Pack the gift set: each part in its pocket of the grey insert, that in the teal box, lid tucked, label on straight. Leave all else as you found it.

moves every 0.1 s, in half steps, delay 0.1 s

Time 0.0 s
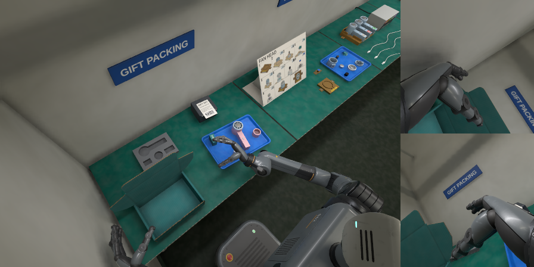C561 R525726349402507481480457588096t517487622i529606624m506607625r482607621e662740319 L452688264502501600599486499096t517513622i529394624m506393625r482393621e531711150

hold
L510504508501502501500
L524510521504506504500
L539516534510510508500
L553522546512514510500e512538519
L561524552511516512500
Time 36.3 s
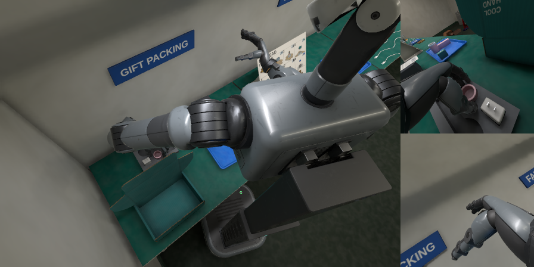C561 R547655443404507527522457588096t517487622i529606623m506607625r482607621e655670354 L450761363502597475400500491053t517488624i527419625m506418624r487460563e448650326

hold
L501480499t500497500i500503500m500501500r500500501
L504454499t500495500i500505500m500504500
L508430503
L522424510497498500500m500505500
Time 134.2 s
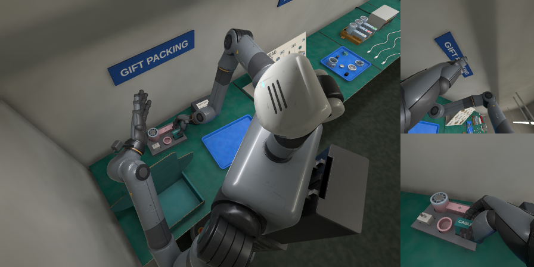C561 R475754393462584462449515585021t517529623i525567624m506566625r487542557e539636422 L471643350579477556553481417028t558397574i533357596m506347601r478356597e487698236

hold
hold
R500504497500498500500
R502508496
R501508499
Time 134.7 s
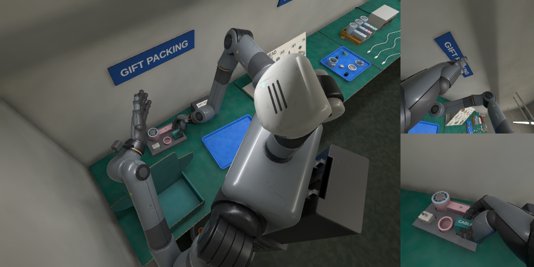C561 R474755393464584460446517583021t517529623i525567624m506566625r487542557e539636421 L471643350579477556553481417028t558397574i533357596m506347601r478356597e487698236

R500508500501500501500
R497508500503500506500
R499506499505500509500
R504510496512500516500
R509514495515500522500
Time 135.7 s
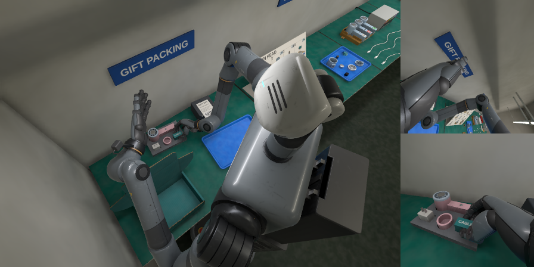C561 R476761392449580469445497583021t517529623i525567624m506566625r487542557e540649420 L471643350579477556553481417028t558397574i533357596m506347601r478356597e487698236

hold
Rt500506498i500497499m500496499
Rt500499500i500499500m500499500
Ri500501500m500501500
Rt500499500i500502500m500502500
Rt500499500i500503500m500503500
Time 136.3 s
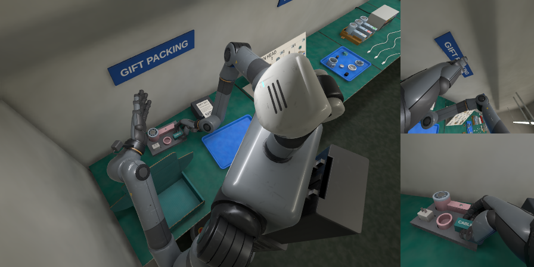C561 R476761392449580469445497583024t517527624i525568624m506567625r487542557e540649420 L471643350579477556553481417028t558397574i533357596m506347601r478356597e487698236

Rt500498500i500503500m500503500
Rt500497500i500504500m500504500
Rt500496500i500502500r500499503
Rt500496500r500499505
Rr500499505
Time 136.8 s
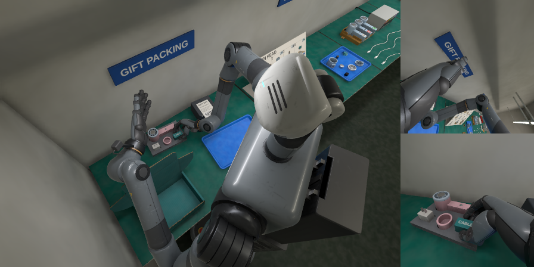C561 R476761392449580469445497583032t517524624i526572624m506572625r487541558e540649420 L471643350579477556553481417028t558397574i533357596m506347601r478356597e487698236

Rr500499506
Rr500499505
Rr500500504
hold
Rr500500501
R501488499 L506496503499504501500
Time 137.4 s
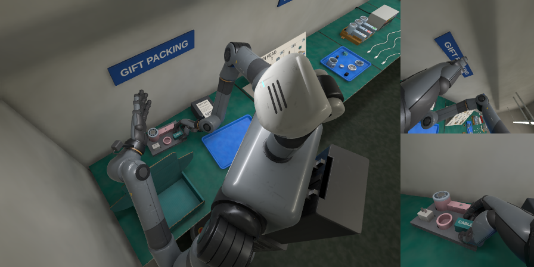C561 R476761392449580469445497583034t517522624i526572624m506573625r487540566e540649420 L471643350579477556553481417028t558397574i533357596m506347601r478356597e487698236

R500464497 L514492506494512503500
R501442501497502500500 L524488511489520502500
R505426506496506501500 L529484514487526504500
R514434512491514502500 L535482517486530505500
R523464520486522502500 L536480519483532505500
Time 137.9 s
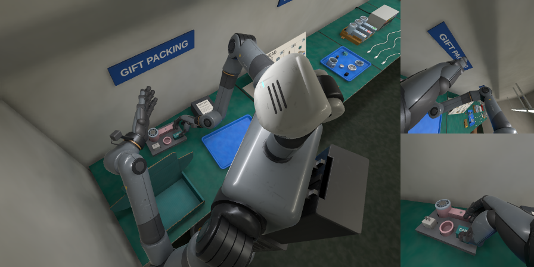C561 R476749392448580469447498585034t517522624i526572624m506573625r487540566e544640423 L476641352587482546542477412028t558397574i533357596m506347601r478356597e479695240

R529490523483528505500 L534480520483534505500
R529502523481530506500e544512506 L532482520481532506500
R525504518480530505500e542514505 L532482520481532506500
R518500514481530503500 L533482519481532506500
R508494506482530501500 L530482518481530506500
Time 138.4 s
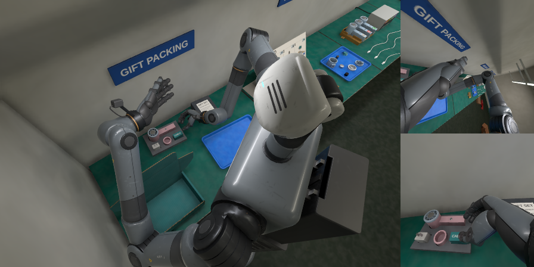C561 R482744397439574471467509594034t517522624i526572624m506573625r487540566e555639425 L485636356597491522517464408028t558397574i533357596m506347601r478356597e464685253

R501490499482532498500 L527484518478530506500
R493486495483532496500 L526484517478530506500
R486482491485530495500 L525484518477528507500
R481478488482530495500 L522484518477526507500
R478478488480530493500 L520484517476526509500
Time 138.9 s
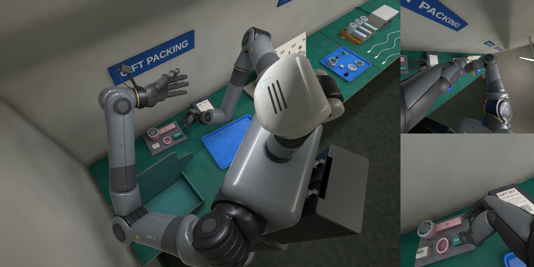C561 R482741398432570479498527596034t517522624i526572624m506573625r487540566e556638425 L494632360600499490491444417028t558397574i533357596m506347601r478356597e454671269

R475476490479526495500 L518486516474526510500
R472474496478524496500 L513488518475524512500
R472474499475524496500 L508488517474520513500
R470474503473524497500 L502490514471518513500
R469474504472522499500 L494492511471514516500e491422532
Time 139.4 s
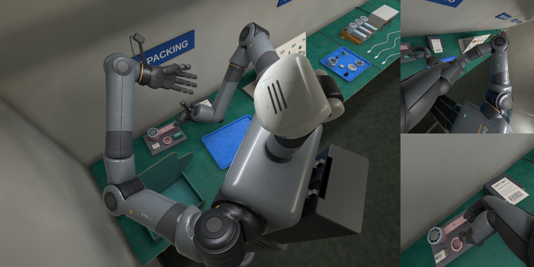C561 R476735396430569482521544587034t517522624i526572624m506573625r487540566e553634425 L498628364595502469480427435028t558397574i533357596m506347601r478356597e452655285

R467474506472520499500 L484494509469510517500e486406521
R467478506472520499500e490470498 L473496506469504520500e491412514
R470486506472518499500 L464502505469500523500e498420513
R474498504477514499500e496488501 L459508505473496524500e501430507
R481512506483512499500e489504499 L456516505475492526500e503434503
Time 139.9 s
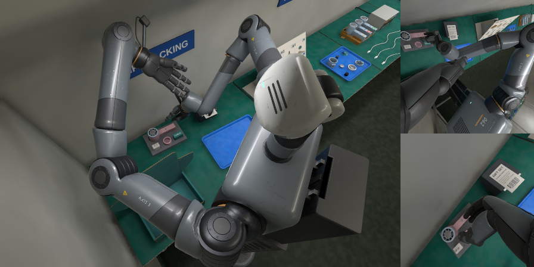C561 R466729397427564478539567563034t517522624i526572624m506573625r487540566e551627425 L493627367591507458491407464028t558397574i533357596m506347601r478356597e450632292

R490516504490508498500 L453528505475488526500e503448503
R497508500497502500500 L449542509478484526500e504468499
L448558512482480525500e501474499
R500500500 L450570513487476525500e496484490
L451580515492474527500
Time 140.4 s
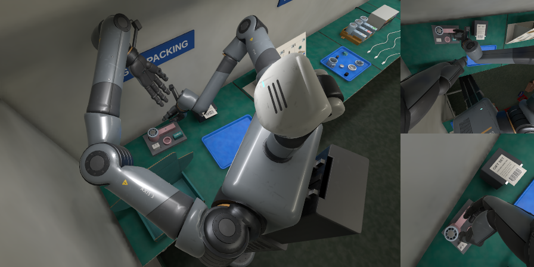C561 R463731398426563476543571555034t517522624i526572624m506573625r487540566e550628425 L480638369593520468516402486028t558397574i533357596m506347601r478356597e451620292

L454590515495472524500
L458596516499472523500
L461598517503472521500
L465598515508470520500
L468598515509470519500
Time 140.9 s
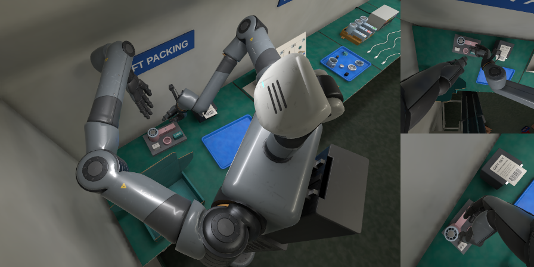C561 R463731398426563477543571555034t517522624i526572624m506573625r487540566e550628425 L467663375592539491539408497028t558397574i533357596m506347601r478356597e448625288

L471600516510470517500
L472600517512470519500
L472600517512472519500
L474602516510472517500
L475604514510472517500
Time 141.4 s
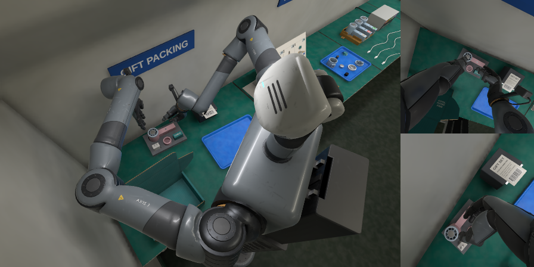C561 R463731398426563477543571555034t517522624i526572624m506573625r487540566e550628425 L458691381582553519554416501028t558397574i533357596m506347601r478356597e445636280

L475602514512472516500
L477602516512474516500
L477604516511474515500e511542503
L479602516509476513500
L481600515509480513500
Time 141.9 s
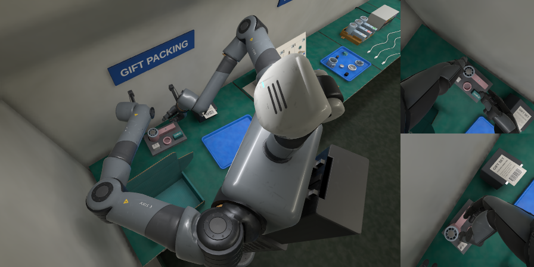C561 R463731398426563477543571555034t517522624i526572624m506573625r487540566e550628425 L451717385568561541564423507028t558397574i533357596m506347601r478356597e446648278

L487588509507484510500
L493568507504488507500
L497544503
hold
L500504500
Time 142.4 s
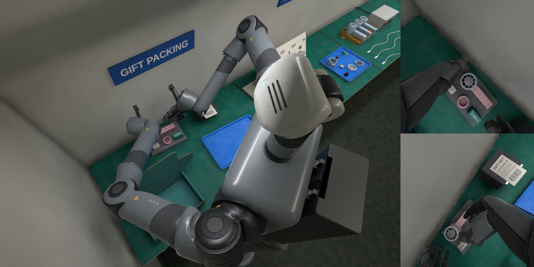C561 R463731398426563477543571555034t517522624i526572624m506573625r487540566e550628425 L447740389556563554569429512028t558397574i533357596m506347601r478356597e452659281

hold
hold
L500498500e494478508
Le489456518
Le490440525
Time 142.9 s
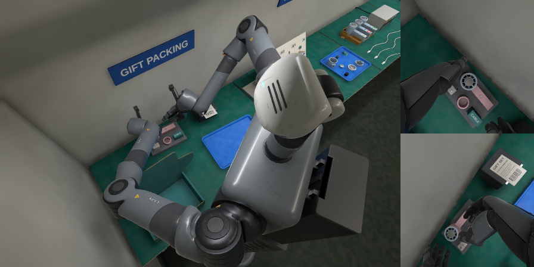C561 R463731398426563477543571555034t517522624i526572624m506573625r487540566e550628425 L447741389555563554569429513028t558397574i533357596m506347601r478356597e451658282

Le494438532
Le501438537
L499498499e507442537
Le514446542
Le519452545
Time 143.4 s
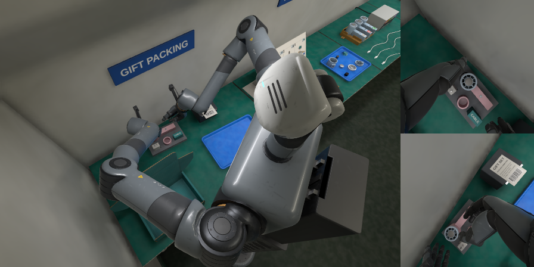C561 R463731398426563477543571555034t517522624i526572624m506573625r487540566e550628425 L447741389556563554569429513028t558397574i533357596m506347601r478356597e451642291

L499498501e522458539
Le516476526
hold
L499500499500500500500
hold
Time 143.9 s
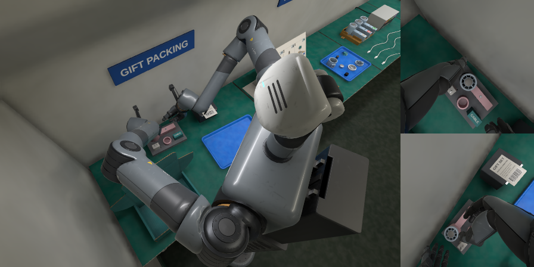C561 R464731398426563477543571555034t517522624i526572624m506573625r487540566e550628425 L447741389556563554569429513028t558397574i533357596m506347601r478356597e455633299

hold
Ri500501500
Rt518508500i501512501m500506501r500500502
Rt541526492i503532497m500520503r500501519
Rt551546477i505553485m500555495r498530548
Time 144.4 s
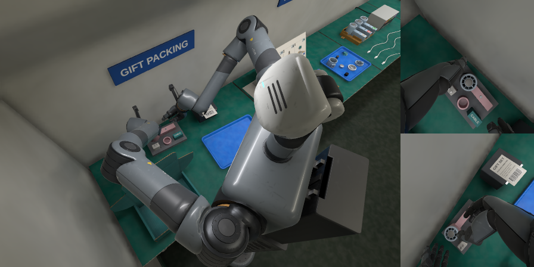C561 R463731398426563477543571555036t527525624i526579625m506576626r487540568e550628425 L447741389555563554569429513028t558397574i533357596m506347601r478356597e455633299

Rt535560461i505551478m500568481r494581543 L501500499
Rt503558458m500555475r491599512
Ri502519484m500527481r493573486
Rt487518487m500510489
Rt495505497i501506494r499509491
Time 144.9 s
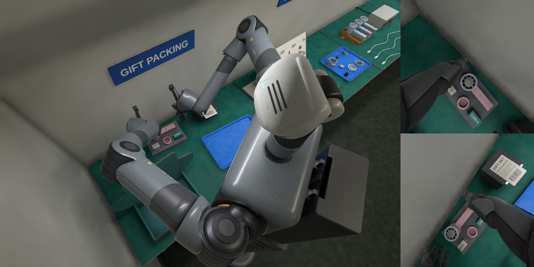C561 R463731398426563477543571555029t564599577i533639601m506650605r479637604e550628425 L447741389556563554569429513028t558397574i533357596m506347601r478356597e455633299

R500504500t496503498r499505494
R501524501m500501499
R501546501 L501502501e496510493
R501562501 L506514503e498520491
R500566500 L506526503e499536493
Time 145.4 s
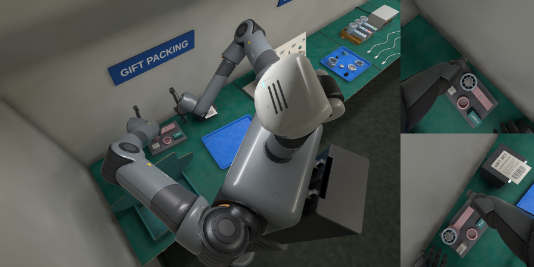C561 R464738398426563477543571555028t558603574i533643597m506653601r478644597e548631424 L447741389555563554569429513028t558397574i533357596m506347601r478356597e454634298

R499558499 L506538503e503546492
R496544496 L504538502e507544499
R490528492 L510528505e510530502
R486514491 L515516508e507522502
R486506491 L517506509e504514502
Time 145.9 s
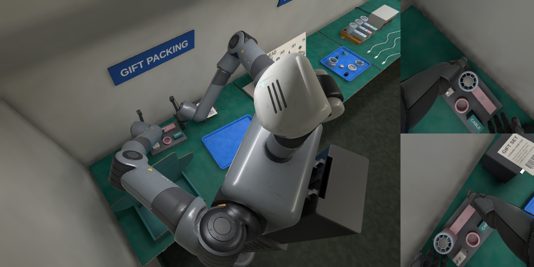C561 R462750397426563476543572555028t558603574i533643597m506653601r478644597e544641422 L449750390556563554569429512028t558397574i533357596m506347601r478356597e455644297

R486502491 L515502508e503508500
Rm500499501r500499502 Lr500501501
Rm500499502r500499502 L510500505
Lm500502503
Rm500498503r500497504 Lm500503504r500504504
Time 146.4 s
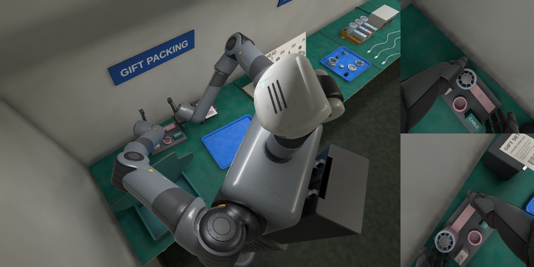C561 R460751396426564477544571556029t558603574i533643597m506654599r478647594e541642421 L451750391555564554570429513029t558397574i533357596m506345599r478353594e456646298

Lr501505505
Rr501496505 Lm500504505r501505506
R494494497 L507494505r500503504
R493474495r501495505 L508474503m500504505r501506507
R492450494 L510450505m500504504r501505506
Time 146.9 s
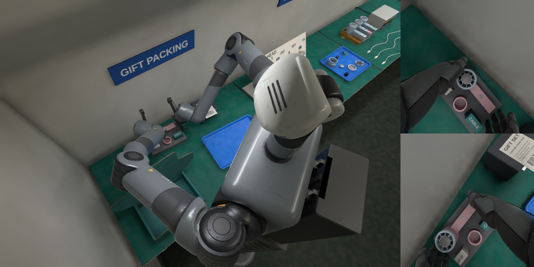C561 R460750396427564477544570556029t558603574i533643597m506654600r478646595e541642421 L451750391555564554570429513029t558397574i533357596m506345600r478354594e456646298

R492434494r501495506 L510436505
R497434497m500497503 L515434508m500504504r501505506
R509444510 L524446521m500504504r501506507
R520462525m500496504r501494507 L535464536r501507508e512480519
R531486537m500496505 L547490546m500504504e525498534
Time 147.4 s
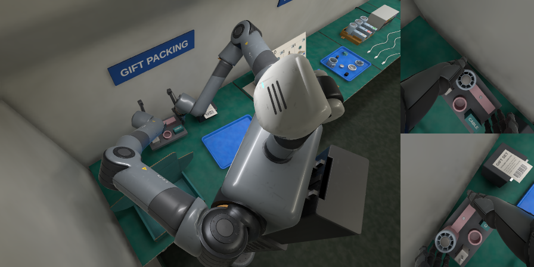C561 R462736398427564477544570556029t558603574i533643597m506654599r478647594e545632424 L453735393554564554570430513029t558397574i533357596m506347600r478354595e453635296

R535500538497500503500m500495505r501494507 L551502551m500504505r501507508e528518534
R535492530497502503500m500495506r501493507 L552494542503504497500m500505505e523508525
R532472514498504504500r501493508 L548474526503506497500e512488516
R527454494r501492508 L545458505m500504505r501507508
R524444478r501492508 L546446491503500497500m500505505
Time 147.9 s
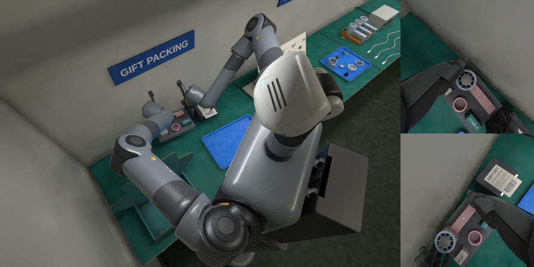C561 R473733407426564479546570555029t558603574i533643597m506654600r478646595e557627426 L463732402556565552570430512028t558397574i533357596m506347601r478355596e458635303

R524440473498498504500m500495506r501492509 L545442484503498497500m500505505
R527442473498496504500 L545446484502498496500m500505505r501507507
R522448477496496504500r501492509 L543452488503498494500m500505505e496452490
R517460480496496504500m500496505 L537460490503498494500m500504505r501507507e500460494
R505474485m500496504 L526478496r501508508
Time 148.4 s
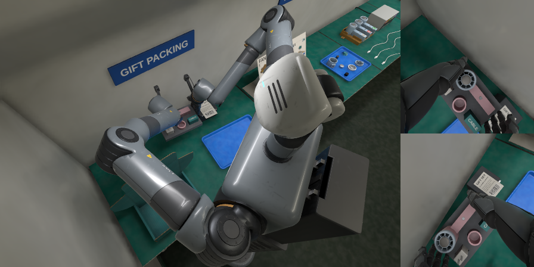C561 R481720403427565478545570555028t558603574i533643597m506653601r478645596e570619424 L471720398554565554570430513028t558397574i533357596m506347601r478355596e456620301

Rm500497504 Lm500505506r501508509
Rm500495505r501491508 Lm500504505
Rm500496503 Lr501508509
R490496492m500496504r501491509 L513496505r501509509
Rm500495504r501491509 Lm500504504r501509509
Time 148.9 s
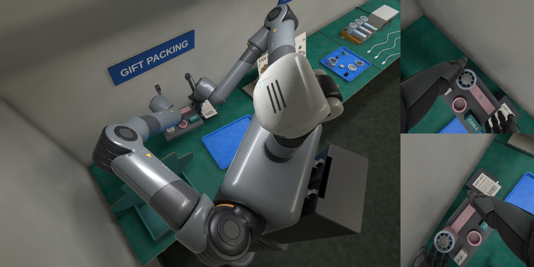C561 R483718402427565478545570556028t558603574i533643597m506653601r478644596e573618424 L473717397554565554570430514029t558397574i533357596m506347601r478355596e456617300

Rm500495505 Lm500503503
Lm500503503r501509509
Rm500494506r501490510 Lm500504505
hold
Rm500494507r501490511 Lr501510510
Lm500503503 B498500500
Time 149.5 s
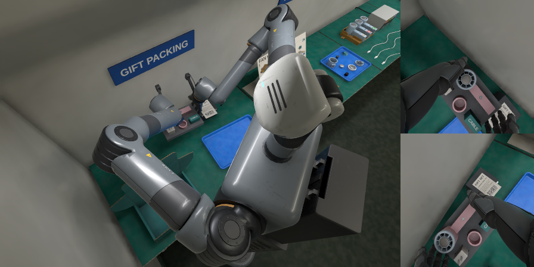C561 R483718402427565478545570556028t558603574i533643597m506652601r478644596e573618424 L473717397554565553570430514029t558397574i533357596m506347601r478355596e456617300

Lm500504504 B497500500
Rm500496505 Lm500503503r501510510 B496500500
Rr501491509 Lm500504504 B496500500
Lm500505504r501510511 B495500500
Rm500496504 B494500500
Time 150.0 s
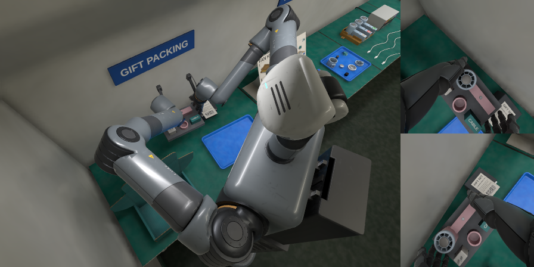C561 R484718401427565478545570556028t558603574i533643597m506652602r478644597e574618423 L474717396554565553570430514028t558397574i533357596m506347601r478355596e458617299

Rm500497503r501491508 Lr501511511 B493500500
Lm500504504r501510510 B492500500
Rm500496504r501491509 Lm500503504 B491500499
Lr501510510 B491500499
Rr501490510 B491500500
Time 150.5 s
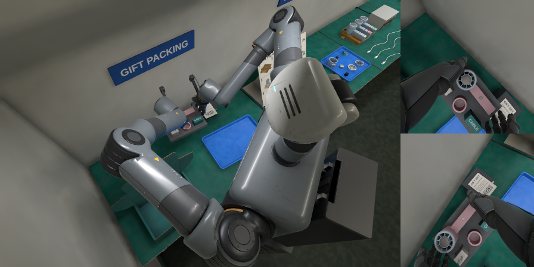C561 R487718400427565478545570556028t558603574i533643597m506653601r478645596e578618421 L477717394554565553570430514028t558397574i533357596m506348601r478356597e461617297

Rr501490510 Lm500505505 B491500500
Lm500504505r501511510 B490500500
Rr501490510 B489500500
B489500500
B490500500
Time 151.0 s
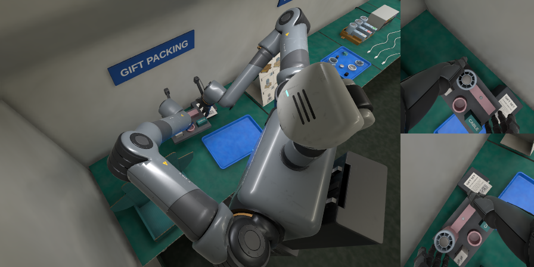C561 R493718397427565478545570556028t558603574i533643597m506653601r478645596e583618419 L482717392554565553570430514028t558397574i533357596m506348602r478356597e466617295

Lm500503504 B490500500
Lm500503503r501511510 B489500500
Rr501490511 Lm500503503r501511511 B489500500
Lm500504504 B490500500
Lm500502502r501510510 B491500500
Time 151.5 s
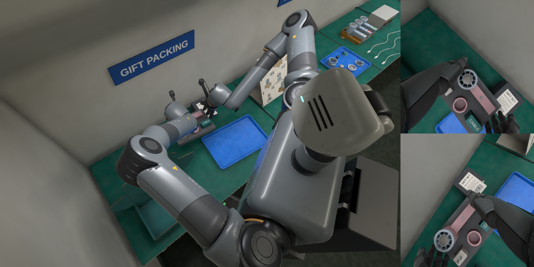C561 R497718395427565478545570556028t558603574i533643597m506653601r478645596e588618416 L487717389554565553570430514028t558397574i533357596m506348603r478356597e471617292

Rr501491510 B491500500
Lr501509509 B491500500
Rr501490510 Lm500501500 B491500500
Rr501489511 Lm500501500r501508508 B492500500
Rr501490510 Lm500501499 B493500499
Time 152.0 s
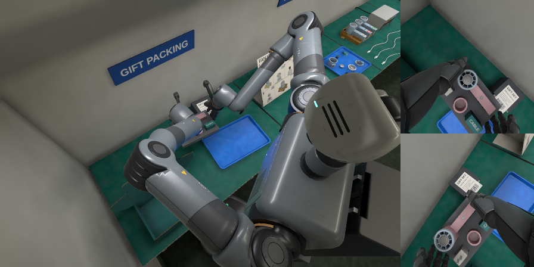C561 R502718392427565478545570556028t558603574i533643597m506653601r478645596e592617414 L492717387554565553571430514028t558397574i533357596m506349604r478357598e476617290

Rm500495506r501490509 Lm500501499 B494500499
Rr501490510 Lm500500498 B495500500
Rr501489510 Lm500499497r501508508 B496500500
Lm500498496r501508508 B497500500
Rm500496505r501489511 Lm500498495r501508508 B498500500
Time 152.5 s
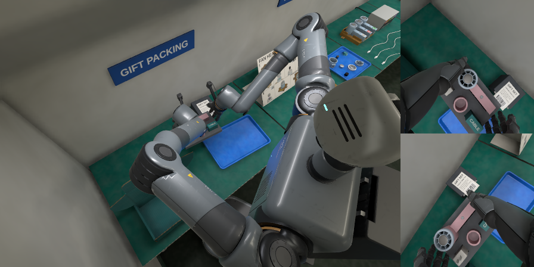C561 R505718391427565478545570556028t558603574i533643597m506653601r478645596e595617413 L495717385554565553571430514028t558397574i533357596m506348603r478356598e479617289

Rm500496504r501489511 Lm500497494
Rm500497503 Lm500497494 B499500500
Rm500498502r501490510 Lm500499495
Rm500497503 Lm500502503r502511512 B498500500
Rm500497503r501490509 Lr502512512 B497500500
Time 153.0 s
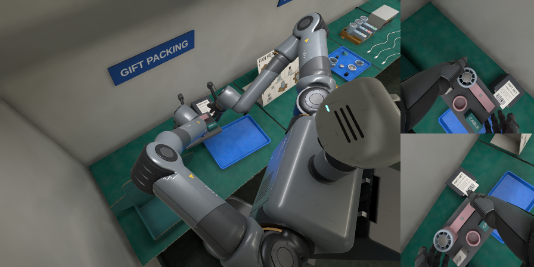C561 R506718390427565478545570556028t558603574i533643597m506652603r478644598e596618412 L496717385554565553570430513030t558397574i533357596m506344595r478354594e479617289

Lm500502505r502513513 B497500500
Lm500502504 B496500500
Rm500497503 Lm500503505r502513513 B495500500
Rr501489510 Lm500502502r502513513 B494500500
Rm500497502 Lm500502503r502514513 B493500500
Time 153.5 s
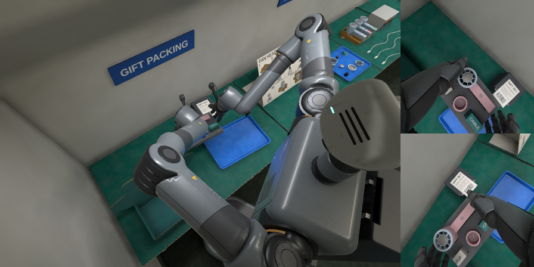C561 R508718390427565478545570556028t558603574i533643597m506652602r478644597e598618411 L498717384554565553570430513029t558397574i533357596m506346600r478354595e481617288

Rm500498502 Lm500502503r502514514 B492500500
Rm500498503r501489511 B491500500
Rm500498503 Lm500501501 B491500500
Lm500502502 B491500500
Rr501489511 Lm500501501 B490500500
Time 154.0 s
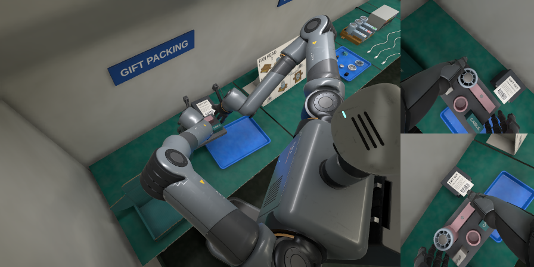C561 R512718387427565478545570556028t558603574i533643597m506653601r478644597e602618409 L502717382554565553570430513029t558397574i533357596m506347602r478356597e485617286

Lm500502502 B490500500
Lm500501500 B490500500
Lm500500499 B489500500
Lm500500499 B489500500
Rm500496504 Lm500500498 B489500500
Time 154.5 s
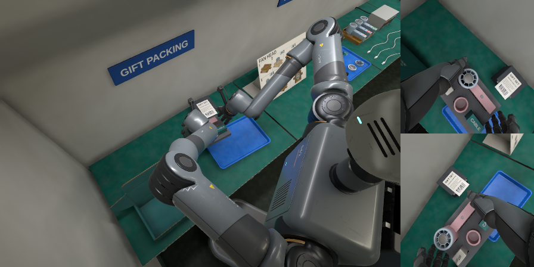C561 R516718385427565478545570556028t558603574i533643597m506653601r478645596e607617407 L506717380554565553570430514028t558397574i533357596m506348603r478357598e490617283

Lm500500498r502511510 B490500499
Rr501488512 Lm500500498 B490500499
Lm500499497 B490500500
Lm500499496 B491500500
Lm500498495r501511510 B491500500
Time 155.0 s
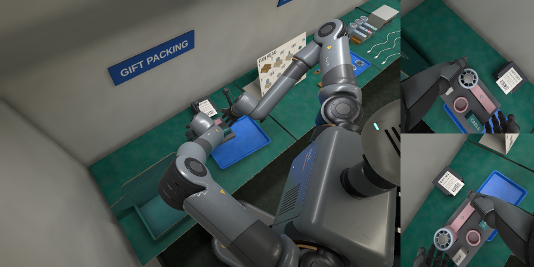C561 R522718383427565478545570555028t558603574i533643597m506653601r478645597e612617404 L512717377554565553571430513028t558397574i533357596m506348603r478357598e495617281

Lm500498494r502511511 B492500500
Lm500498495 B492500500
Lm500502503 B493500500
Lm500502505 B494500500
Lr502513513 B495500500
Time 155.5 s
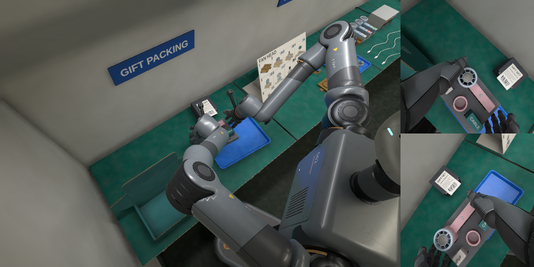C561 R526718380427565478545570556028t558603574i533643597m506652602r478644597e616618402 L516717375554565553570430513029t558397574i533357596m506346597r478354595e499617279

Lm500504505r502514513 B496500500
Lm500501502r502514513 B497500500
Lm500501502r502514513 B498500500
hold
B499500500
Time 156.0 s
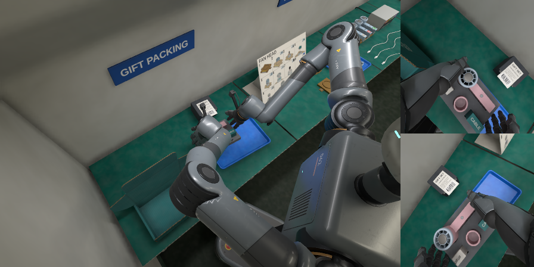C561 R528718380427565478545570556028t558603574i533643597m506652602r478644597e618618401 L518717374554565553570430513029t558397574i533357596m506346601r478356597e501617278

Lr502513513 B498500500
Lr502513513 B497500500
Rm500498503 B496500500
B495500500
Lm500501501 B494500500
